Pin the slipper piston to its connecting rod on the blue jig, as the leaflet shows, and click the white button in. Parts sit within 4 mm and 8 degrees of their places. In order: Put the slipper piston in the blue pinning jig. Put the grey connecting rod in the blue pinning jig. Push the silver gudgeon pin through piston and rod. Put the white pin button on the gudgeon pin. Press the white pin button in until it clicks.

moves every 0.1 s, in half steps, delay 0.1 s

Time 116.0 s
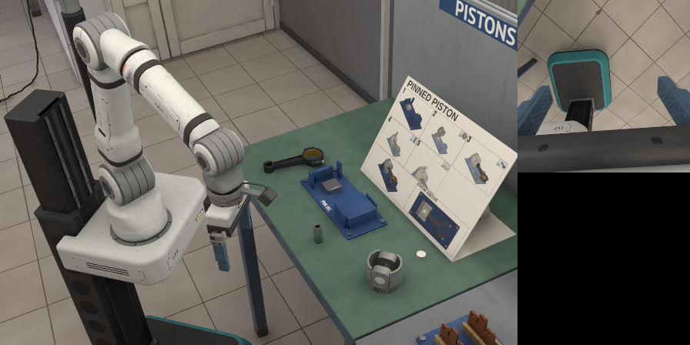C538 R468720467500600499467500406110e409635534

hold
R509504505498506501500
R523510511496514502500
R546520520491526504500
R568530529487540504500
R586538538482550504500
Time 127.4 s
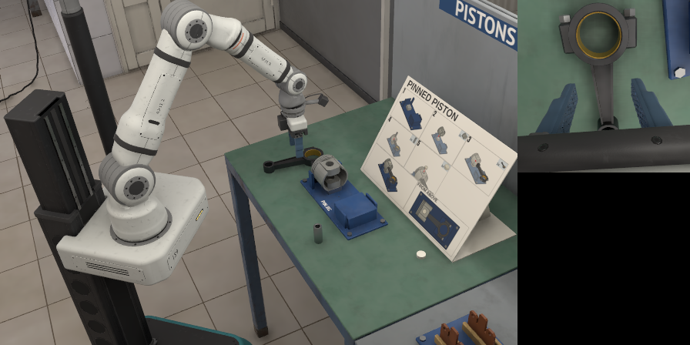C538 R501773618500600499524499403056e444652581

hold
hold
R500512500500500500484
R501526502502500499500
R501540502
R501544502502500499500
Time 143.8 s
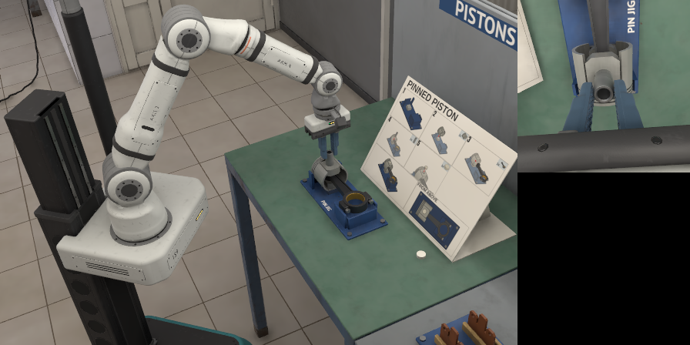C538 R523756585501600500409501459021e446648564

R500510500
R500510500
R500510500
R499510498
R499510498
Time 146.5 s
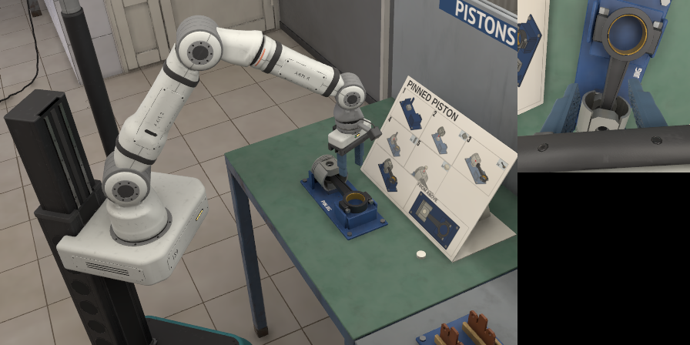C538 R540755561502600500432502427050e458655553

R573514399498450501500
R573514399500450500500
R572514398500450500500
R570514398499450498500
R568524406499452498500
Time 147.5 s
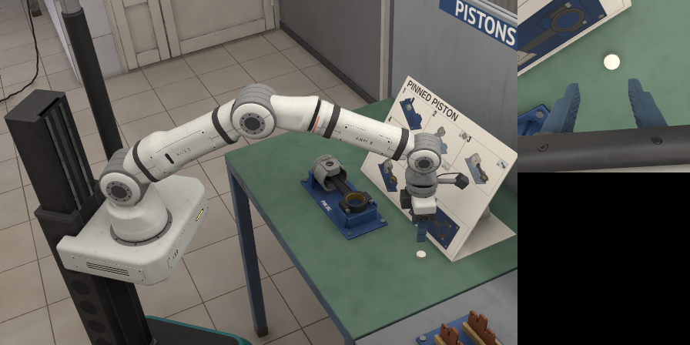C538 R571769517501600501500501400050e482686533

R503528496499498498500
R499514498
R500504500
hold
hold
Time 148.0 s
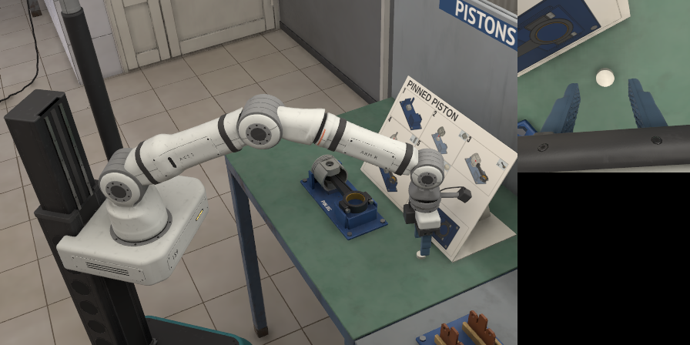C538 R572776516501600501503501400050e484690532

R497516499498500501486
R499532498
R499542498
R500536500500502500500
R497522499
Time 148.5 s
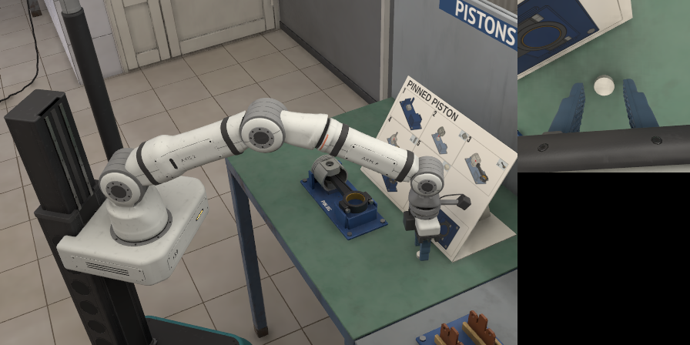C538 R572784515501600500503500400036e486693532

R500508500
hold
R500498500500500500473
hold
hold
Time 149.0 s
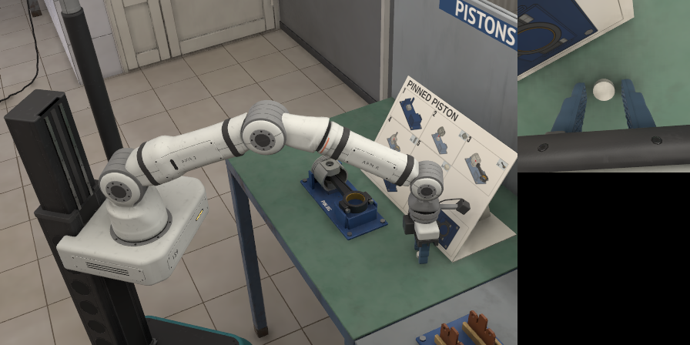C538 R572785515501600500502500400036e486694532

hold
hold
hold
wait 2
R500482500
R500462500
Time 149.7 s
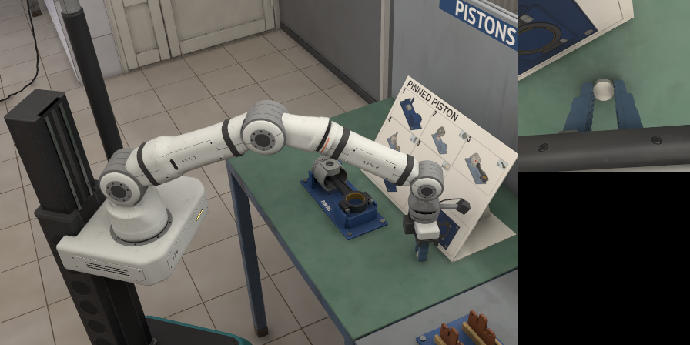C538 R572784515501600500502500400020e486693532

R498436501
R496424504
R487422515500508500500
R477430531500516500500
R461446553500526500500
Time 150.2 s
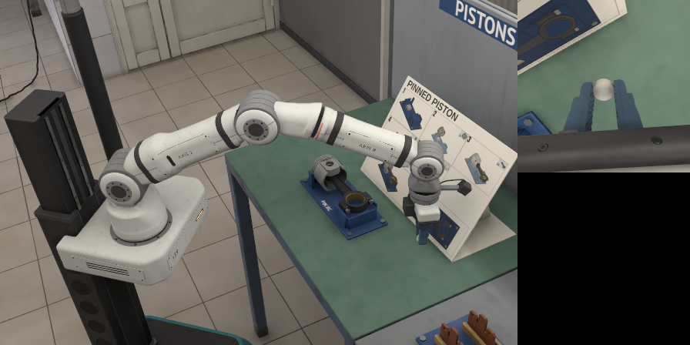C538 R570768517501600500498500400020e481683534

R449462572501534502500
R438474586501542502500
R432478596501546502500
R427480601500548500500
R427480601500550500500
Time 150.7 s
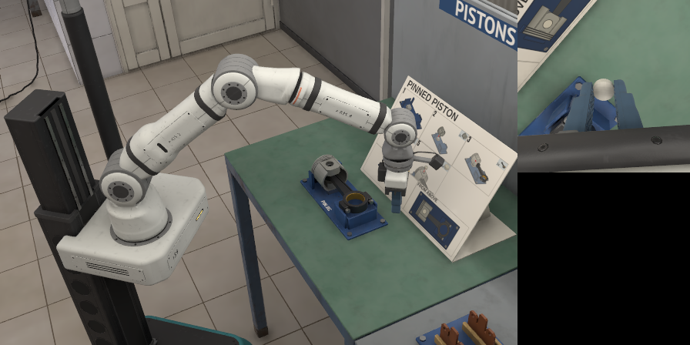C538 R556759538501600500464500407020e468664546

R429480600501550502500
R429480600501550502500
R429480600501548502500
R429480600501548502500
R431482594500548500500
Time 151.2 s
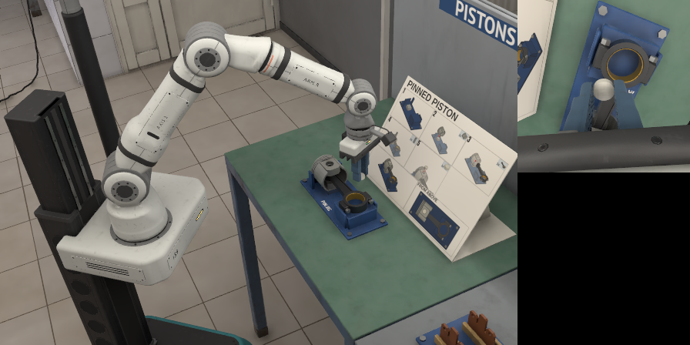C538 R537754565501600500428500431020e453652557

R438488586500544500500
R450502570501536502500
R465518551501526502500
R480530532502516499500
R490534516
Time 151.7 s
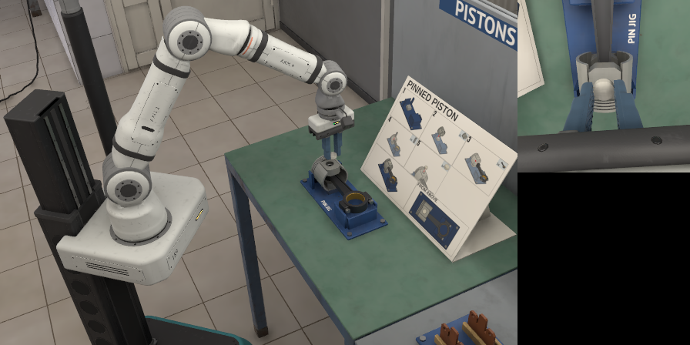C538 R524754582500600499410500457020e447648563

R496526504500502500500
R498516501
R500506500
hold
hold
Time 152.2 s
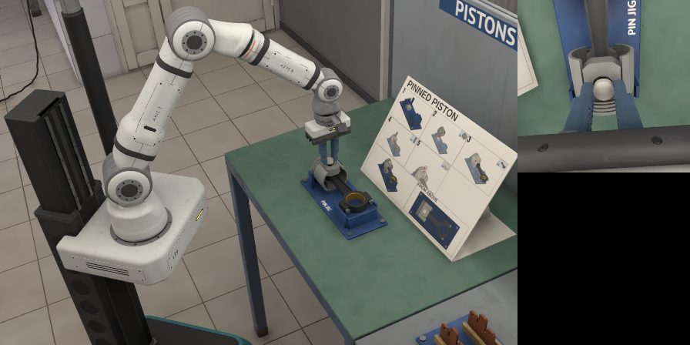C538 R523760584500600500409500460020e448649564

R500500500
hold
R500504500
R501510502502500499500
R501512502
R500512500
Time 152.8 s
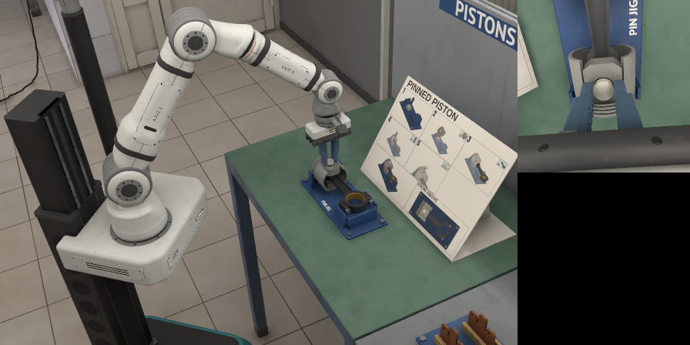C538 R523761585501600500409501460020e449650564

R500510500
hold
hold
R500500500
hold
hold
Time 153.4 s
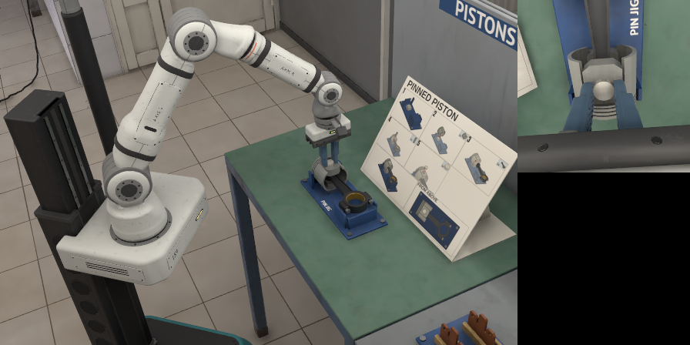C538 R523762585501600500409501460020e449650564

hold
R500500500500500500510
R502500499500500500509
hold
hold
hold
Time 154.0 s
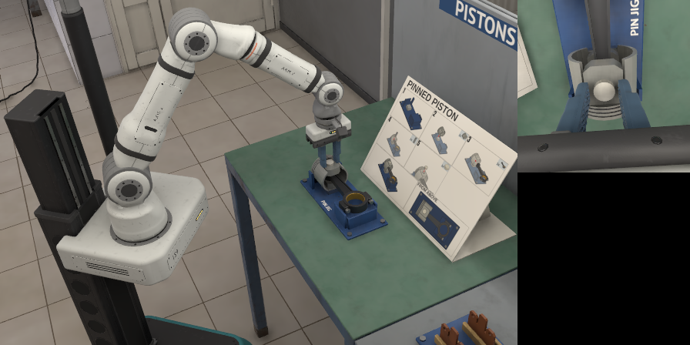C538 R523762585501600500409501460029e449650564

hold
R498490501
R498482501500500500471
R500484500
hold
hold
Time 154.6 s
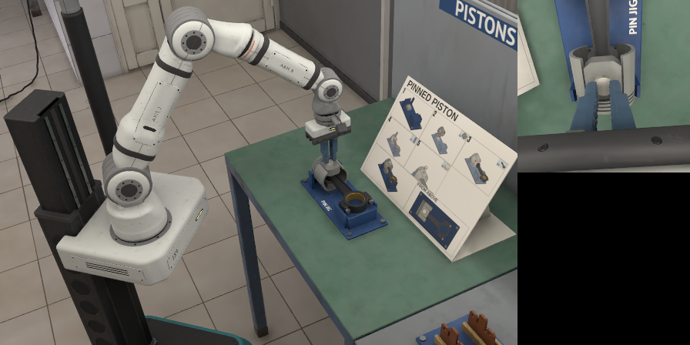C538 R523759585501600500409501460003e448649564

hold
hold
hold
R500504500
R500510500
R498512501
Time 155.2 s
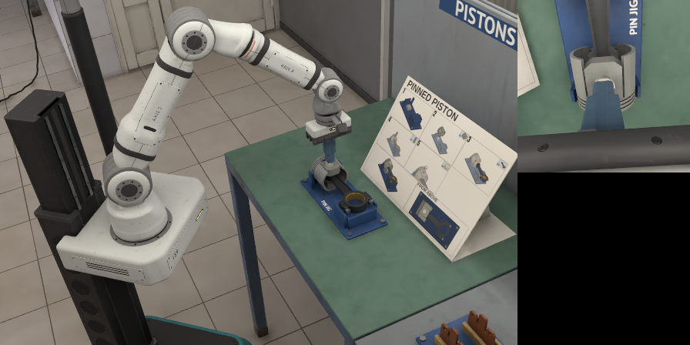C538 R523760585501600500409501460000e449650564

R498512501
R500516500
R500518500
R500518500
hold
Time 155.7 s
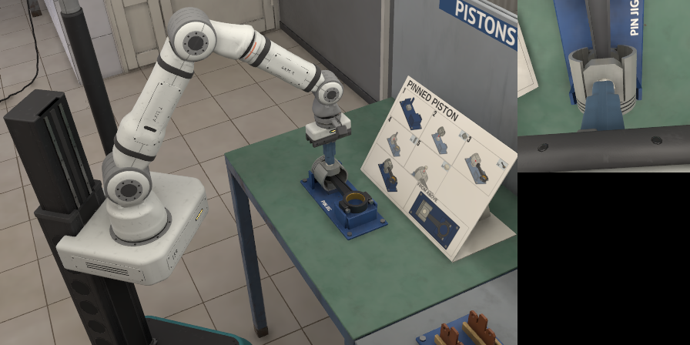C538 R523761585501600500409501460000e449650564

R500514500
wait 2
R500500500500500500530
R498484501
R496452500
R489426496500500500540
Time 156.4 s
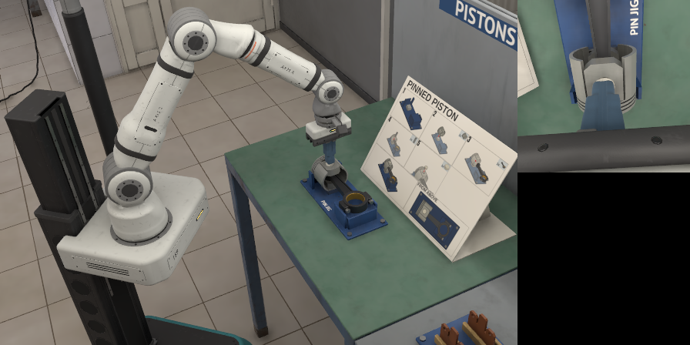C538 R523759585501600500409501460003e448650564

R475416495500500500540
R461420493500500500540
R451426491500500500540
R450432489500500500540
R462450490500500500540
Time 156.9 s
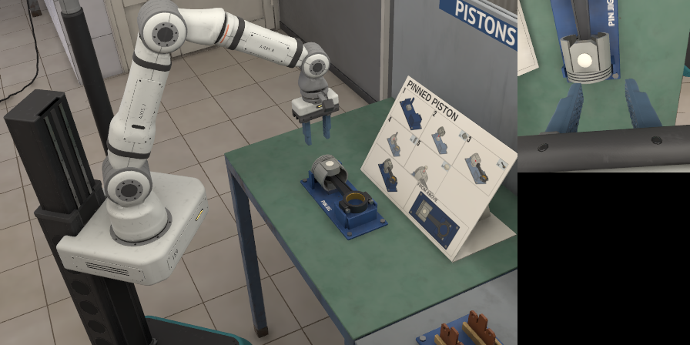C538 R513737583502600501409502460052e431640560

R475466495501500502540
R487484497501500502540
R497494499500500500540
hold
hold
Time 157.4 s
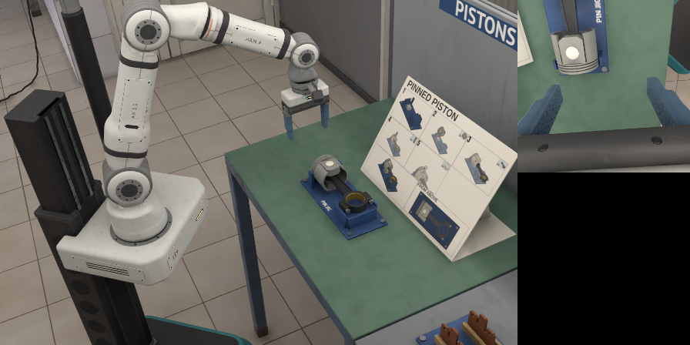C538 R510733582502600501409502459097e426638558

hold
hold
hold
hold
hold
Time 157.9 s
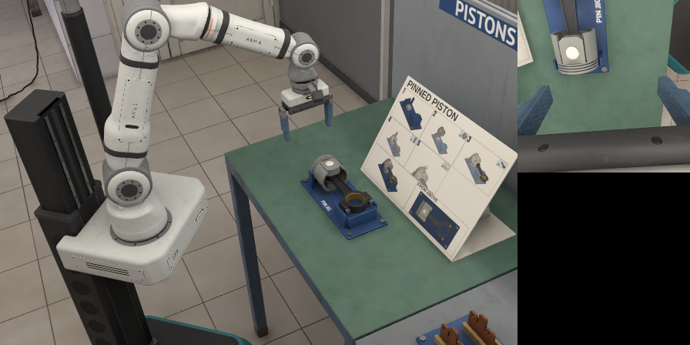C538 R510733582501600501409502459110e426638558

hold
hold
hold
hold
hold
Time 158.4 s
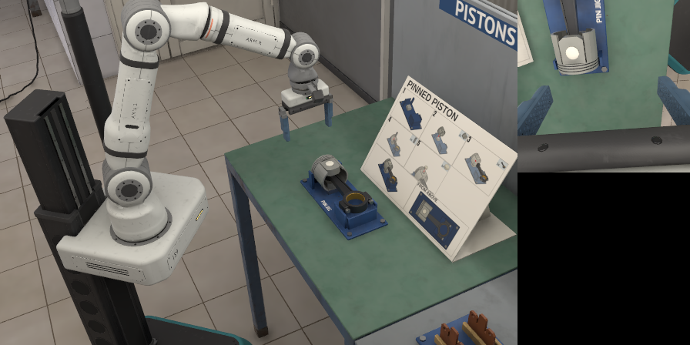C538 R510733582501600501409502459110e426638558

done
